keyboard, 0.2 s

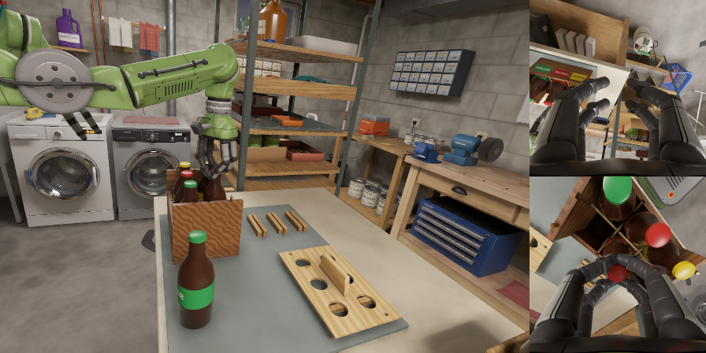R -101 242 654, 0 100 -1, -92 0 40, 0, tips 19 -6 146, 18 4 146, -18 4 146, -18 -7 146. L -464 192 740, 41 90 16, -55 10 83, 23, tips 19 20 146, 18 -20 147, -18 -20 146, -18 20 146. Base. Camera 431, 4 34 94, 99 -11 0

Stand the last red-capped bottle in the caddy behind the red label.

R> f5 s1
